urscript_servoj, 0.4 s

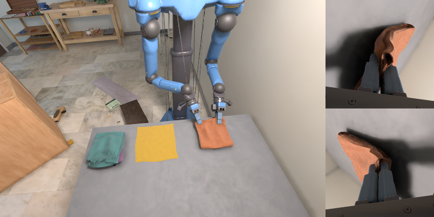R joints -46 -13 117 -20 -60 -48, 422 43 850, 69 29 -66, -70 1 -72, 6. L joints -6 -29 124 5 -39 -85, 433 165 845, 81 -15 -57, 59 10 80, 10. Torso joints 655. Base. Camera 1007 -180 1643, -68 -1 -73, 6 100 -6
servoj([-0.7983, -0.2293, 2.0456, -0.3422, -1.0391, -0.8394]) # right
rq_move(238) # right
servoj([-0.1052, -0.5126, 2.1620, 0.0943, -0.6891, -1.4771]) # left
rq_move(227) # left
set_torso([0.655])
set_base([0.000, 0.000, 0.0000])

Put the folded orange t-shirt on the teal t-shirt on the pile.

servoj([-0.7940, -0.2197, 2.0566, -0.3331, -1.0657, -0.8551]) # right
rq_move(237) # right
servoj([-0.1056, -0.5017, 2.1823, 0.0884, -0.7443, -1.4793]) # left
rq_move(239) # left
